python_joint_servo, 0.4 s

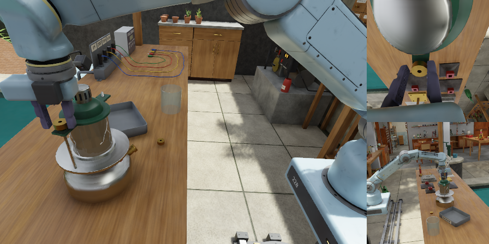R joints 5 51 17 55 -40 91 -115, 720 18 234, 1 0 -100, -99 -13 -1, 33. Torso joints 577. Base. Camera 504 343 460, -1 -84 -55, -100 -2 5
arm.servo_j([0.094, 0.884, 0.291, 0.952, -0.702, 1.580, -2.015])
arm.gripper.move(0.033)
torso.move(0.577)
base.move(0.000, 0.000, 0.000)

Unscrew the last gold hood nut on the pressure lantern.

arm.servo_j([0.020, 0.876, 0.152, 0.948, -0.584, 1.567, -1.332])
